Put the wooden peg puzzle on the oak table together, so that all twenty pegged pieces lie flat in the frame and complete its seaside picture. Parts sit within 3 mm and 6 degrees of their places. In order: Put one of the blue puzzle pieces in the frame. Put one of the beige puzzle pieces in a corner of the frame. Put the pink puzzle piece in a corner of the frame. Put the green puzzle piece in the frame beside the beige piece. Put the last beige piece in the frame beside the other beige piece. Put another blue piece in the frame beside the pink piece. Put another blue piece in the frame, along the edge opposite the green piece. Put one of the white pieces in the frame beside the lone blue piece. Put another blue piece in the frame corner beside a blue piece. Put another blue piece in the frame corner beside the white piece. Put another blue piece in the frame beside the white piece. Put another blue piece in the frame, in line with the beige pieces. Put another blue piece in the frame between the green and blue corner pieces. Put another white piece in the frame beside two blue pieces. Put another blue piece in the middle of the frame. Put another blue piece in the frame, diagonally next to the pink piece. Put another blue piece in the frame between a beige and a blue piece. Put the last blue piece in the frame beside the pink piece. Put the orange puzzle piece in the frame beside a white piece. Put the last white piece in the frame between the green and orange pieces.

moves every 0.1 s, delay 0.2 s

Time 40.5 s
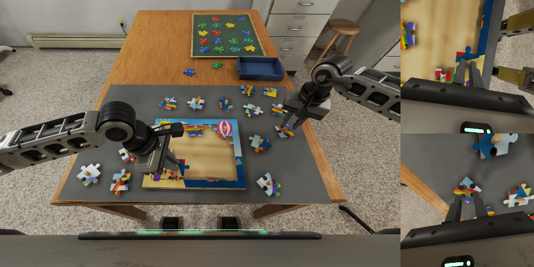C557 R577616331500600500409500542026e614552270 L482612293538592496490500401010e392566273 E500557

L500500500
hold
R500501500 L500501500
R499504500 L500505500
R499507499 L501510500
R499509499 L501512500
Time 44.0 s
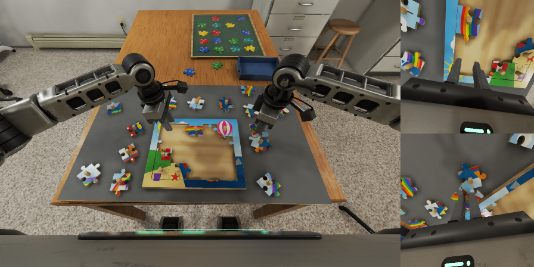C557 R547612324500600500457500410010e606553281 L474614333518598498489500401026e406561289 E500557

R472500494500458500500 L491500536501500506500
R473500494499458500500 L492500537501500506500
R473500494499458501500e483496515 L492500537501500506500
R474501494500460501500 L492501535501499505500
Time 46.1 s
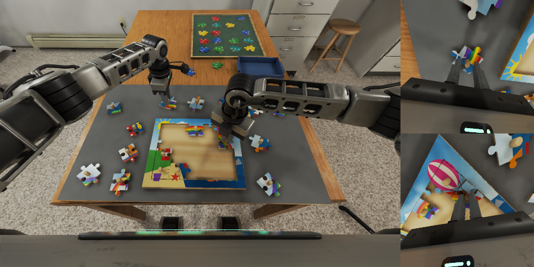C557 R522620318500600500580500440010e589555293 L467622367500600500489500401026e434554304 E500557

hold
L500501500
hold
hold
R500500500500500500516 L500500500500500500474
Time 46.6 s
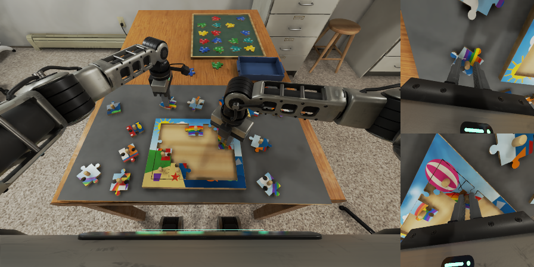C557 R521621318500600500580500440010e588556293 L467623367500600500489500401026e435555303 E500557

hold
hold
hold
R500498500 L500498500
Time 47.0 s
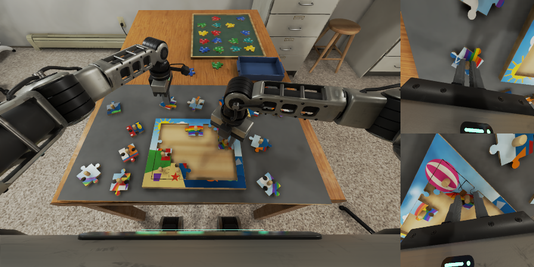C557 R521621318500600500580500440026e588556293 L467623367500600500489500401010e435555303 E500557

R500492500 L500492500
R501486500 L500485500500499500500e493492502
R506485503 L505481495500495500500e489492501
R512488508 L511480487500488500500
R523492515 L522483476500477500500
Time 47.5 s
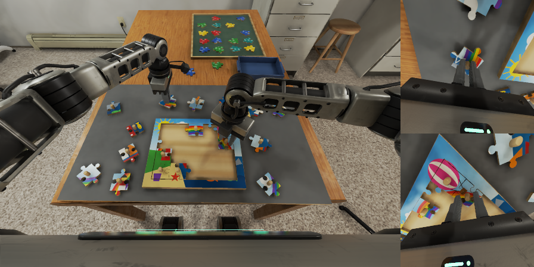C557 R521618318500600500580500440026e589555294 L467620367500600500490500401010e434553304 E500557

R533496522 L531488466500467500500
R540499526 L537493459499461500500
R542500527 L539496456499457500500
R542500528 L541499456500456500500
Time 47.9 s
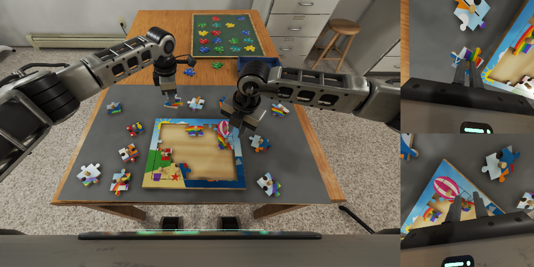C557 R531614324500600500580500440026e595551291 L476613357500600501521501402010e428554302 E500557

R542500528 L541500456500456499500e513516494
R543500528 L540500456499456499500
R542500527 L540500456499456500500
R542500527 L540501456500456500500
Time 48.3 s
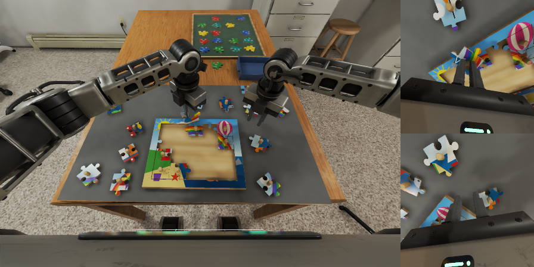C557 R549615336499600500580500440026e601548288 L492612338500600501575501434010e431562300 E500557

R542500528 L540500456500457500500
R541500527 L538500458500459500500e527511493
R536501524 L535501462500462500500e523500500
R527503518 L525502472500471499500e517499500
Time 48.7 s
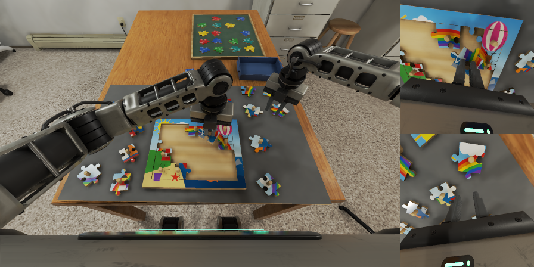C557 R565615346499600499580500440026e603546287 L507612321500600500599500485010e443571295 E500557

R516504511 L516503483500482499500
R507505505 L507504492499492500500
R502505501 L502505497
L500503500500500500500
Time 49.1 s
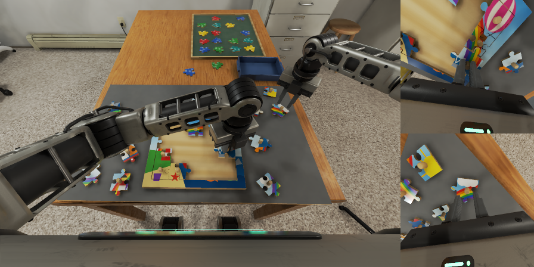C557 R580616356499600500580500440026e601546288 L521613306500600501594500535010e451571294 E500557

R499501500
hold
hold
R500504500 L499505500
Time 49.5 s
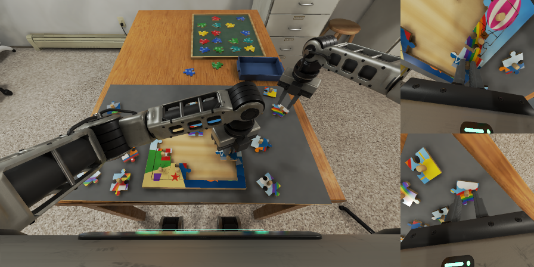C557 R580617356500600500580500440026e601546289 L521614305500600500593500537010e451572293 E500557

R500507500 L499510500
R500509500500500499500 L499512500
R500510500 L500512500
R499510500 L500510500
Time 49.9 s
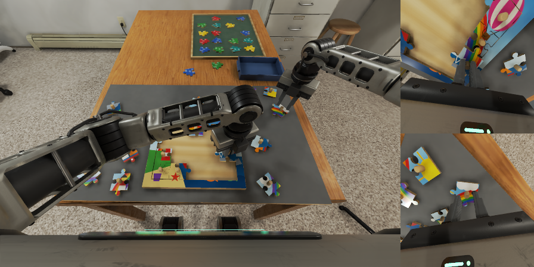C557 R580619356500600500580500440026e600547289 L521617305500600500593500536010e451573293 E500557

R500508500 L500508500
R501505500 L500505500
R500504500 L500504500
hold
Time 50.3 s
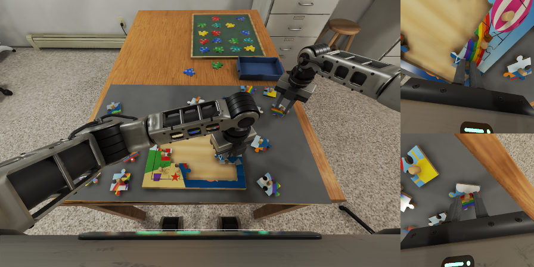C557 R580623356500600500580499440026e599549289 L521621305500600500593500536010e451574292 E500557

hold
hold
R500500500500500500474
hold
hold
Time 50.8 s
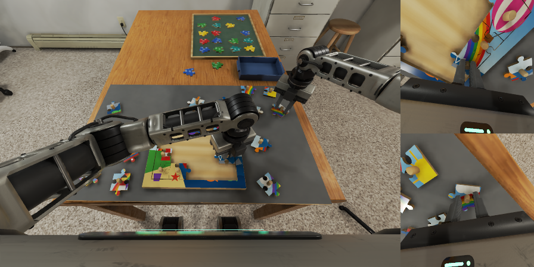C557 R580623356500600500580499440026e599549289 L521621305500600500593500536010e451574292 E500557

hold
R500495500 L500500500500500500516
R500488500
R498482499500499500500 L500496500
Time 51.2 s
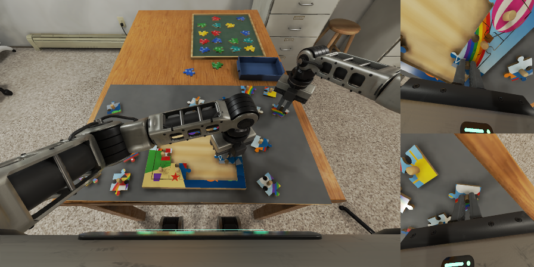C557 R580623356501600500580499440010e599549289 L521621305500600500593500536010e451574292 E500557

R493480498500498500500 L500489500
R482482495500495500500 L497485501
R471485493500492500500 L491486504
R463490490500490500500 L478490511
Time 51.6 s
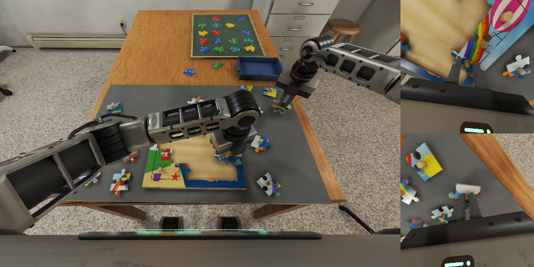C557 R578616356501600500582500442010e600546289 L521618305500600500593500536026e451574292 E500557

R458494490500488501500 L464494518
R456498489500487500500 L453498523
R456500489499487500500 L448500526e455493501
R457500489499488500500 L447500527e455490499
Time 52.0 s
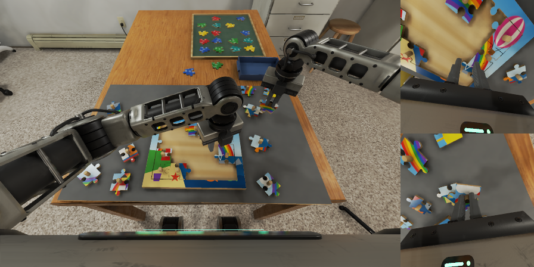C557 R561612352500600500590500456010e599545290 L509615311500600500593500536026e443573294 E500557

R457500489500488500500 L446500527
R457500489500488500500 L446500526
R457500489500488501500 L446500526
R457500489500488501500 L447500527
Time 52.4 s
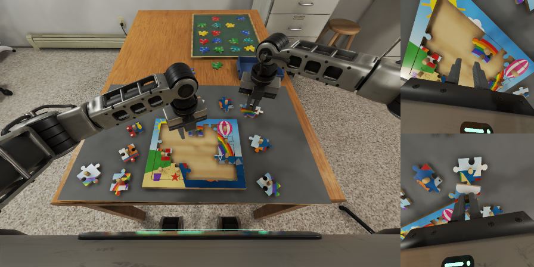C557 R543612347501600500596499474010e593546295 L486615323500600500593500536026e424569293 E500557

R457500489500488500500 L446500527
R457500489500488500500 L446500526
R457500489500487500500 L446500526
R457500489500487500500 L447500527e481486495
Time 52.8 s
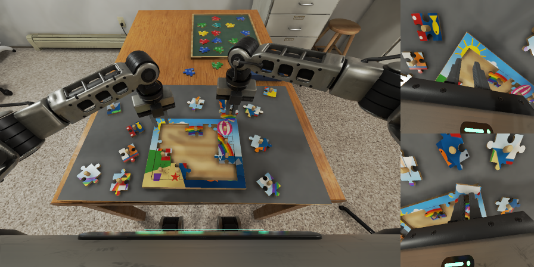C557 R526612343500600500599500489010e583548299 L466615333500600500593500536026e409565289 E500557

R457500489500488500500 L447500527e484486496
R457500489500488500500 L446500527e488488498
R457500489500488500500 L446500527
R458501489500488500500 L448500526
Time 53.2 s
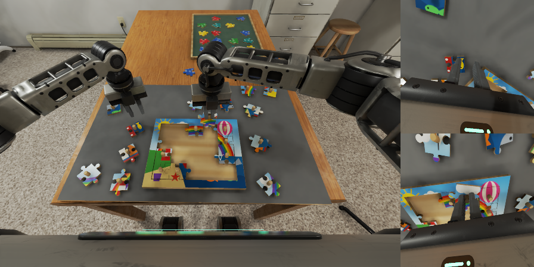C557 R505612338501600500599499510010e570549303 L440615347500600500593500536026e401559287 E500557

R460501490500489501500 L451501524
R467501492500491501500 L460502519
R478502494500494500500 L473503514
R488503497500496500500 L486504508
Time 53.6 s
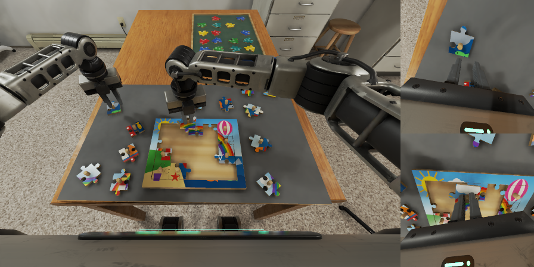C557 R487612333500600500596500527010e555549305 L418615357500600500593500537026e399555288 E500557

R496504499 L495505503
R499504500 L499504501
hold
hold
